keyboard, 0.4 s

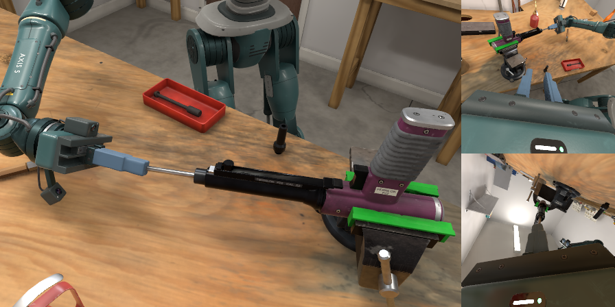R -107 386 357, 96 2 -27, 20 62 76, 0. L 350 194 580, -71 54 -45, -54 1 84, 24. Base. Camera 514, 4 70 71, 100 -6 0

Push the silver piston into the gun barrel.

R> d41 r1 s8 q4 l1
